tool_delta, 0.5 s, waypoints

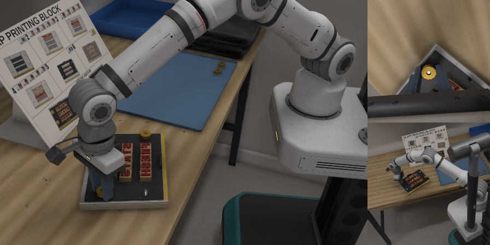R -146 611 583, 0 100 0, -74 0 67, 27. Camera 655, 3 59 81, 100 -5 0

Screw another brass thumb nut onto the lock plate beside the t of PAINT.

R500500501500500479507
